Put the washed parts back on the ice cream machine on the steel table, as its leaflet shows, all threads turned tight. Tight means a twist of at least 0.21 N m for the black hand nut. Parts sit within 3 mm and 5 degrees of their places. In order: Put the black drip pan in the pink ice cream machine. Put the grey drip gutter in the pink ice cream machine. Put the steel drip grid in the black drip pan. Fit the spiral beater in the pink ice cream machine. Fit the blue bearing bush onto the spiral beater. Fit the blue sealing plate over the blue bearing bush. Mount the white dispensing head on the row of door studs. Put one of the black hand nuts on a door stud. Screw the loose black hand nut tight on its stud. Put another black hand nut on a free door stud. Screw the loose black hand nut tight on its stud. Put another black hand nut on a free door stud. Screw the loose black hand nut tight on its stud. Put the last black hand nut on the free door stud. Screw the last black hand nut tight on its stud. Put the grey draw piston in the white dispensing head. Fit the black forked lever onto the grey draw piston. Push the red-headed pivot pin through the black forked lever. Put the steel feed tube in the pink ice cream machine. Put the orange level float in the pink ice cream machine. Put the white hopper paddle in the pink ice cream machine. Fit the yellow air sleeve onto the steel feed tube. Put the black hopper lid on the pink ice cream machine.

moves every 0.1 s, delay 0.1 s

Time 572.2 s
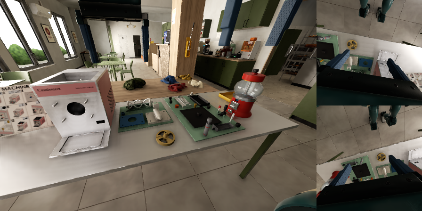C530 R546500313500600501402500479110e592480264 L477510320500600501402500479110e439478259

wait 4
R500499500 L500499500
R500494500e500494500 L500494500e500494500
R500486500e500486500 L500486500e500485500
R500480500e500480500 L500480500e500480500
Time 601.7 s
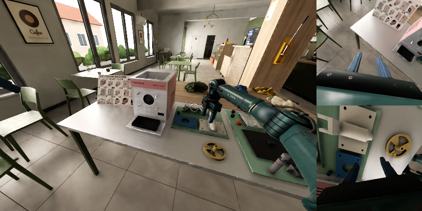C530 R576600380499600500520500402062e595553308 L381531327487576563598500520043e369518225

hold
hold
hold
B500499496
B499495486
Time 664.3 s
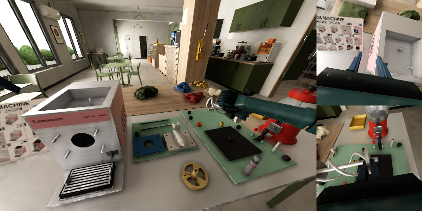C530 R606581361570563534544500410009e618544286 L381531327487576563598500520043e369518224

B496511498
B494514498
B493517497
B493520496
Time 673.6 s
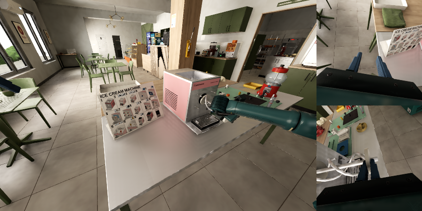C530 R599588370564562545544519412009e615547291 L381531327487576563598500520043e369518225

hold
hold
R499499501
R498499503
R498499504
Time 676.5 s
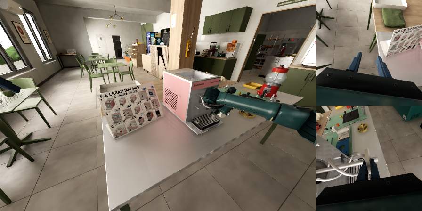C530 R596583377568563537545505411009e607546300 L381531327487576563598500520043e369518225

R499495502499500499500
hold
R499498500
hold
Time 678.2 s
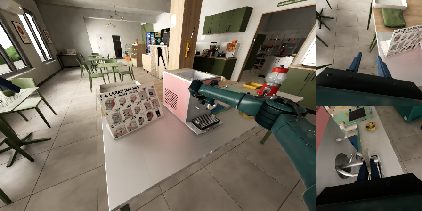C530 R585582397568563537545503411009e587546313 L381531327487576563598500520043e369518225

hold
hold
R499500500500500500512
hold
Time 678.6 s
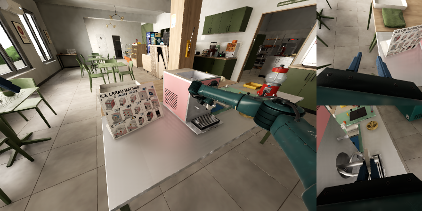C530 R585582397568563538545505411009e587546313 L381531327487576563598500520043e369518225

R500500500
hold
hold
hold
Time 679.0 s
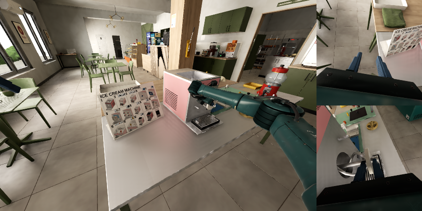C530 R585582398568563538545505411021e587546313 L381531327487576563598500520043e369518225

R493493495
R486486490500499500500
R484485487500494500500
R486489486499487500504
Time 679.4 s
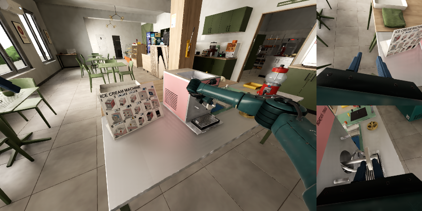C530 R579577393565563542551505414021e589545312 L381531327487576563598500520043e369518225

R490494486498479500500
R492498485497473500504
R493500485497469500500
R494501486497468500500
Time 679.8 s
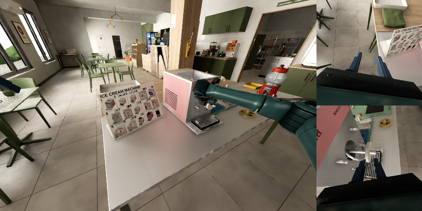C530 R576576388547564561578502437028e604544303 L381531327487576563598500520043e369518225

R498503490497468500500
R503504494497469500500
R510505498497468500500
R515506502497467500503
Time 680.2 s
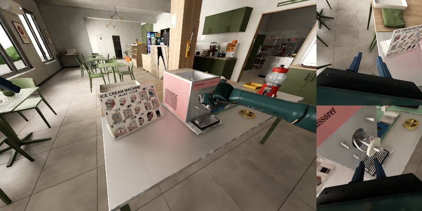C530 R577578384514567573598499481028e618545288 L381531327487576563598500520043e369518225

R519507506498469500500
R522507509498472500500
R523507510498473500500
R522507509498474500500
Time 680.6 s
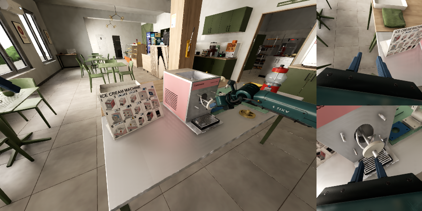C530 R588581388479570568595500530031e623545280 L381531327487576563598500520043e369518225

R519506507499477500500
R510502504500486500500
R502500501
hold
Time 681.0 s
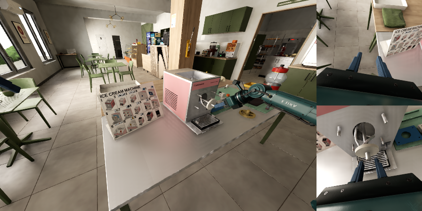C530 R591582390467570564589500546031e622546281 L381531327487576563598500520043e369518225

hold
hold
hold
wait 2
R498504504
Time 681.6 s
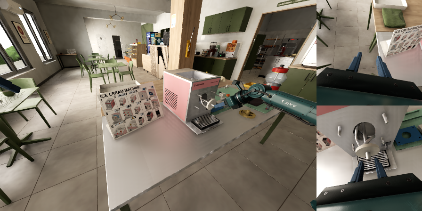C530 R591582390468570564589500545031e622546281 L381531327487576563598500520043e369518225

R496509508499500500500e495499509
R494511510e494498511
R494510510
R495510509499501500500
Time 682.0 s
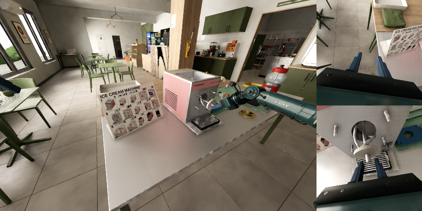C530 R589586394468571563589500546031e619546285 L381531327487576563598500520043e369518225

R496509508
R497506505
R499502502
hold
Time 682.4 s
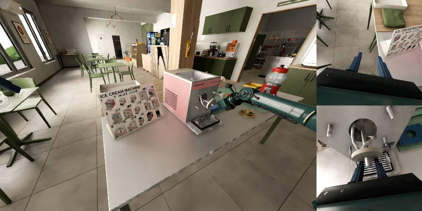C530 R588589396468571563589501545031e618547288 L381531327487576563598500520043e369518225

R500500500500500499469
hold
R500500500500500500500
hold
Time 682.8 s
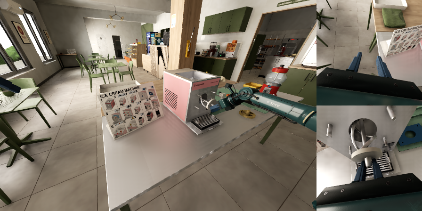C530 R588589396469571563589500545015e617547288 L381531327487576563598500520043e369518225

hold
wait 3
R498497504499500499500
R496495509497500499500
R494495513497499499500
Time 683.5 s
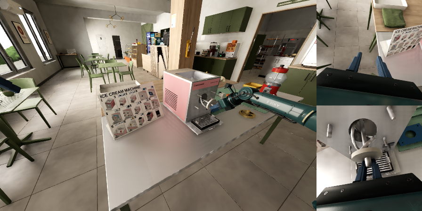C530 R587588397469573561589500545015e615546291 L381531327487576563598500520043e369518225

R493497515
R492499516
R491499517
R490500518
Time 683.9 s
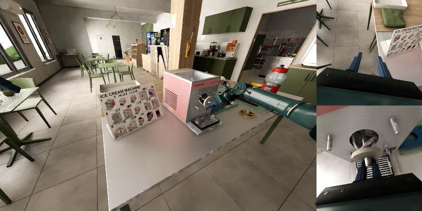C530 R584587405469574559589501545015e609547298 L381531327487576563598500520043e369518225

R491500517
R495500510
R498500503
hold
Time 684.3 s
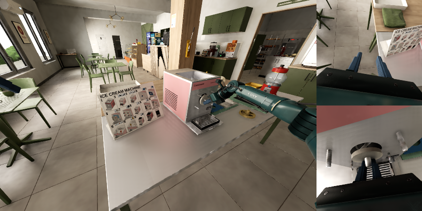C530 R581588409469574560589501545015e605547302 L381531327487576563598500520043e369518225

hold
hold
R500500501
R499500502
R498500503500500499500
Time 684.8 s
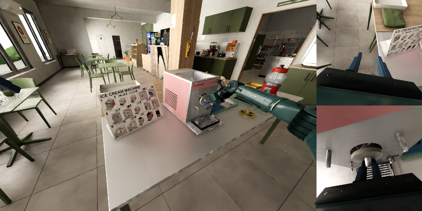C530 R581588410469574560589501546015e604547303 L381531327487576563598500520043e369518225

R498499503499500499500
R498499503
R499500503
R498500503
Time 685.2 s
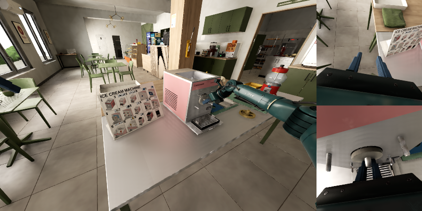C530 R581587411469575559589500546015e602547304 L381531327487576563598500520043e369518225

R500500500
hold
hold
hold
hold
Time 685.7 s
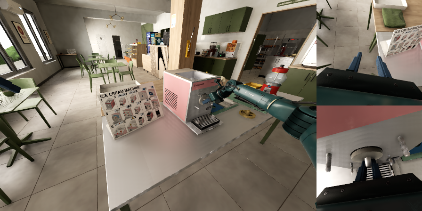C530 R581588411470575559589500546015e602547304 L381531327487576563598500520043e369518225

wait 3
R499499500
hold
R500498501
hold
R499498501
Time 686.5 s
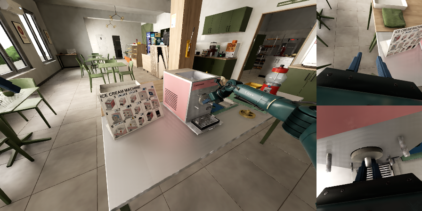C530 R580587411470575559589500546015e602547304 L381531327487576563598500520043e369518225

R499498500
R500498500
hold
R500498500
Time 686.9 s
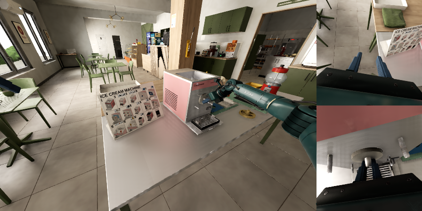C530 R580587411470575559589500546015e602547304 L381531327487576563598500520043e369518225

hold
R500498500
R500497500
hold
hold
R500496500
hold
R500499499
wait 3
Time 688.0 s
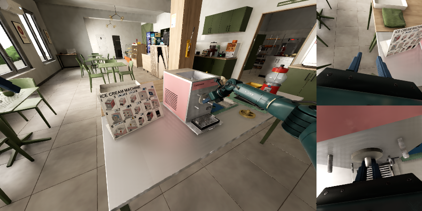C530 R580587411470575559589500546015e602546304 L381531327487576563598500520043e369518225

R500499500
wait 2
R499499501
R498500502502500501500
R498500503
R498499503
R498499504
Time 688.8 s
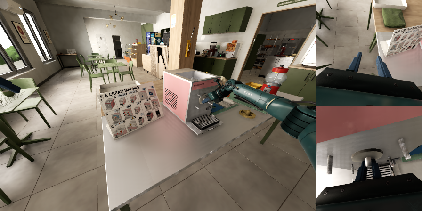C530 R580587412469574559589500545015e601547305 L381531327487576563598500520043e369518225

R497499504
R498499503
hold
hold
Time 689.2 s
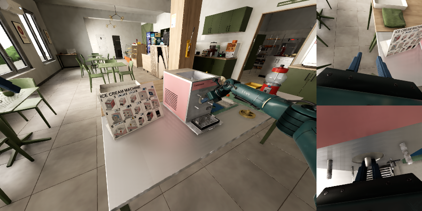C530 R579587414469574559589500545015e599547306 L381531327487576563598500520043e369518225

R500499500500500500515
hold
R500500499
hold
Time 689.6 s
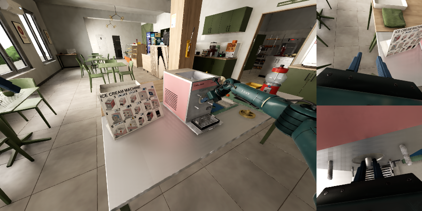C530 R579586414470574559589500545030e599547306 L381531327487576563598500520043e369518225

hold
hold
hold
R505496491
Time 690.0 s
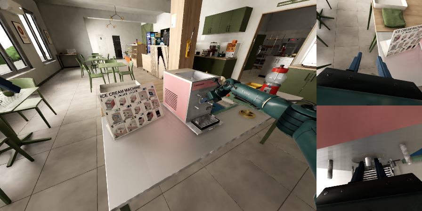C530 R579587414469574560589500545030e599547306 L381531327487576563598500520043e369518225

R509492482
R512490479
R512491478500501501504
R516493472496507501500
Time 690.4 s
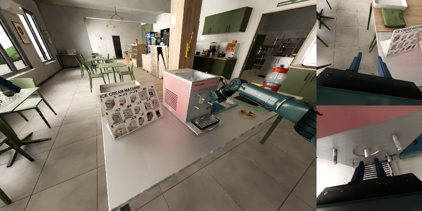C530 R585583404470574560590501543034e609545298 L381531327487576563598500520043e369518225

R522493465492514502507
R527493458489521504500
R530496454487525505506
R531496453486527504500
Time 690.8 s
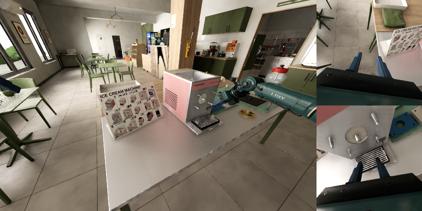C530 R595580387483581555598510516045e620543284 L381531327487576563598500520043e369518225

R531496452485527504505
R531495451485527505500
R529496454487525504500
R518497472491516503500
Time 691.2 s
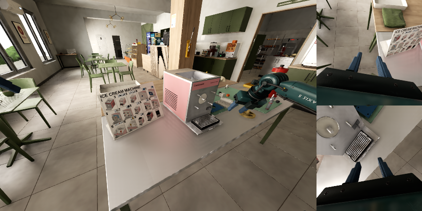C530 R608579366496591542595516474050e626543272 L381531327487576563598500520043e369518225

R506499491
hold
hold
hold
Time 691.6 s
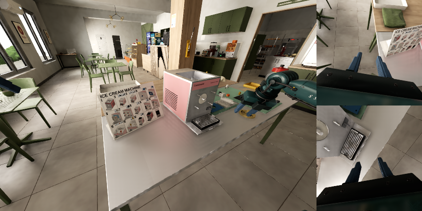C530 R609578364497592539594516469050e627543271 L381531327487576563598500520043e369518225

hold
B500499500
B501496502
B502492504
B503488506
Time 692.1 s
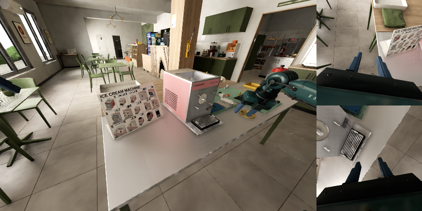C530 R609578364497592539594516469050e627543271 L381531327487576563598500520043e369518225

B504485508
B505481510
B506477512
B507474513
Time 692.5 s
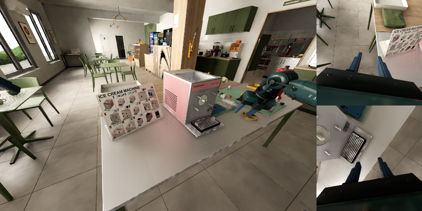C530 R609578364497592539594516469050e627543271 L381531327487576563598500520043e370518225

R501501500 B507472515
B508469516
B509467517
B509466518
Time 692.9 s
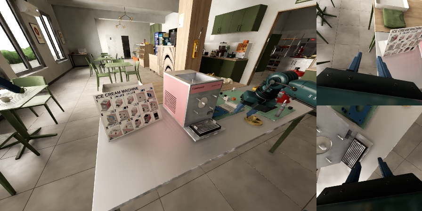C530 R609578364497592539594516469050e625543269 L381531327487576563598500520043e367518225

B510464519
B510463519
B510462519
B510462520
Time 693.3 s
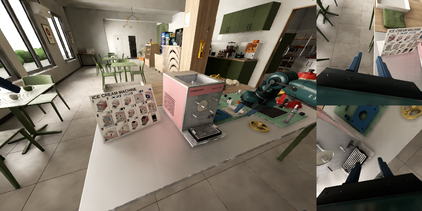C530 R609578364497592539594516469050e627543271 L381531327487576563598500520043e369518225

B510463519
B509464518
B509465518
B509467518
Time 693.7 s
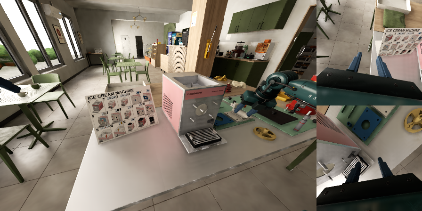C530 R609578364497592539594516469050e625543270 L381531327487576563598500520043e368518225

B508469516
B507471515
B507474513
B506477512
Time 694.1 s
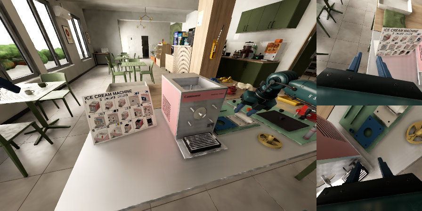C530 R609578364497592539594516469050e626543271 L381531327487576563598500520043e369518225

B505480510
B504484509
B504488507
B502492504
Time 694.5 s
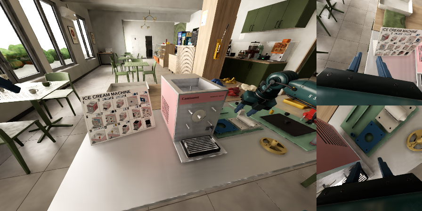C530 R609578364497592539594516469050e626543271 L381531327487576563598500520043e369518225

B501495502
B503497501
B513494500
B526487500
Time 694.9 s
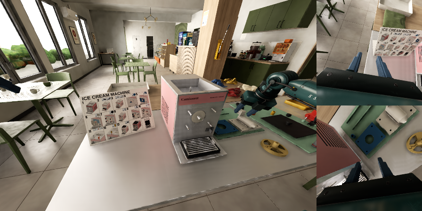C530 R609578364497592539594516469050e627543272 L381531327487576563598500520043e369518226

B539480500
B547476501
B551475501
B551475501
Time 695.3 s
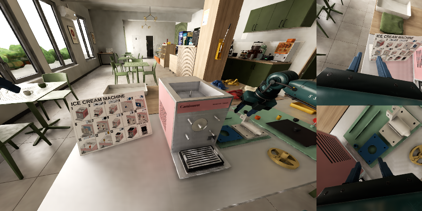C530 R609578364497592539594516469050e626543268 L381531327487576563598500520043e369518222

B546477500
B538481500
B526487500
B512494500
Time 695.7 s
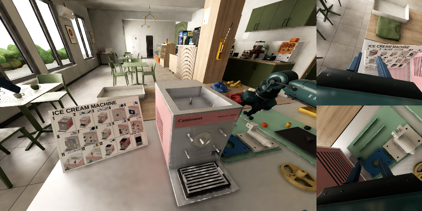C530 R609579364497592538594516469050e626542270 L381531327486577563598501520043e369518224

hold
hold
hold
hold
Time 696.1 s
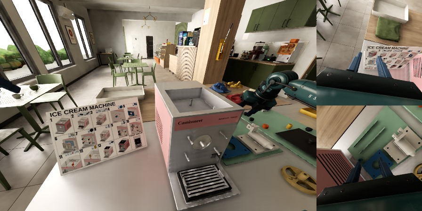C530 R609578364497592539594516469050e627543271 L381531327487576563598500520043e369518225

hold
hold
R487511504494511502500
R473522509489522504500
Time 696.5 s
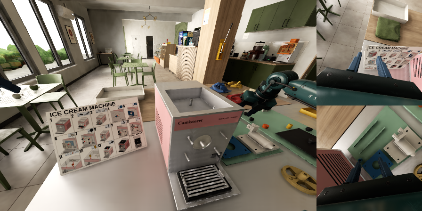C530 R607580365498593536591516463050e625542274 L381531327487576563598500520043e369518225

R467527512487526504500
R467527510487526504500
R468525509487525504500
R469525509487524504500
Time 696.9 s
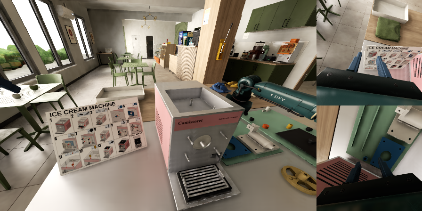C530 R593592369502599516569510428050e616543290 L381531327487576563598500520043e369518225

R472526508489522503500
R477526506492518502500
R484527504494512502500
R490528503496508502500
